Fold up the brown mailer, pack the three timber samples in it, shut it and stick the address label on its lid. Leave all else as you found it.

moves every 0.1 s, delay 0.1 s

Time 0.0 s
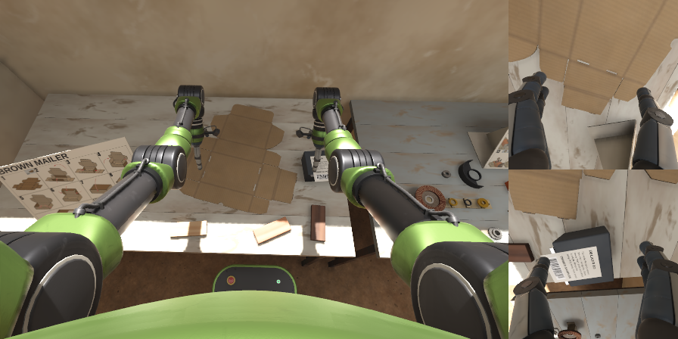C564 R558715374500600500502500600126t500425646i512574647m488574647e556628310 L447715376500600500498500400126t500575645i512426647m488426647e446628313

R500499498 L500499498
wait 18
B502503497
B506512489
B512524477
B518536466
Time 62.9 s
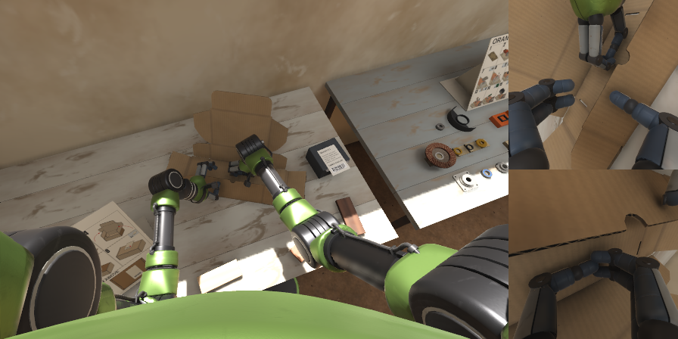C564 R482725357447584512416447505000t500498627i512505631m488505631e537648278 L465710347542557571529565430046t500531629i512468631m488468630e446655236

Lt500505501
hold
hold
Lt500504501
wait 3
Lt500502502
L505500493497501501500
L510496481493504501500
L515495469490506502500
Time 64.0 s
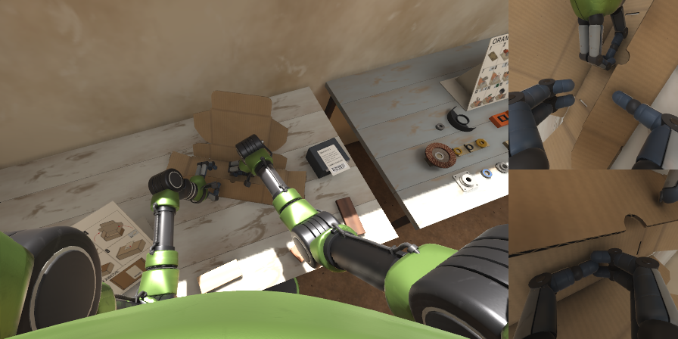C564 R482725357447584512416447505000t500498627i512505631m488505631e537648278 L465710346542558570528565429049t500534630i512468631m488468630e446655235

L517497463489507502500
L513499461488506502500
Rt500496501 L507498462489505502500t500499499
L496491468490502501500t500498499
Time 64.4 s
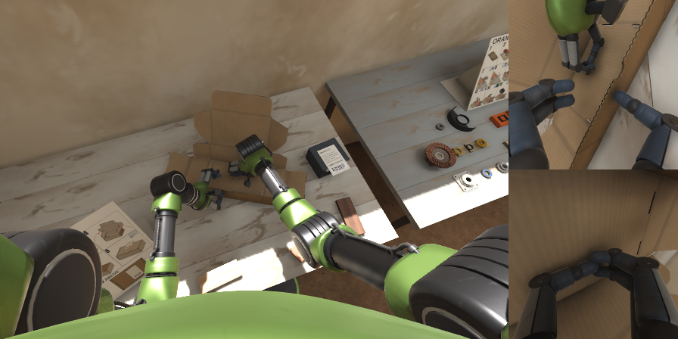C564 R482725357447584512416447505000t500498627i512505631m488505631e537648278 L470708333546568558521555419050t500535631i512468631m488468630e446654229

L486481477491500501500
Rt500497501 L483480487493499501500
L488486494t500499499
hold
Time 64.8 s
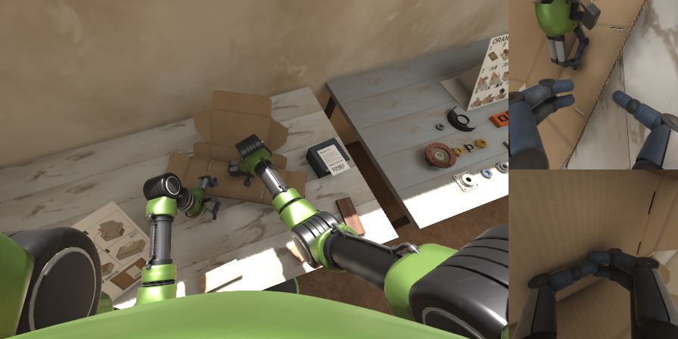C564 R482725357448584512416447505000t500497627i512505631m488505631e537648278 L466703327545572552521548415048t500534630i512468631m488468630e447653227

hold
hold
L501500501
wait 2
L502500503
hold
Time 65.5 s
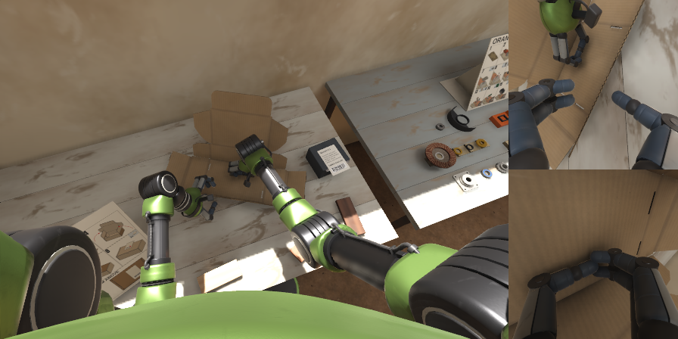C564 R482725357448584512416447505000t500497627i512505631m488505631e537648278 L465702326545573552521548415048t500533629i512468631m488468630e447653227

hold
hold
hold
hold
hold
Ri500499499
hold
hold
hold
hold
hold
hold
hold
hold
hold
hold
hold
hold
hold
hold
hold
hold
hold
Rt500497501
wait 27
Rt500496501
hold
hold
Rt500497501
hold
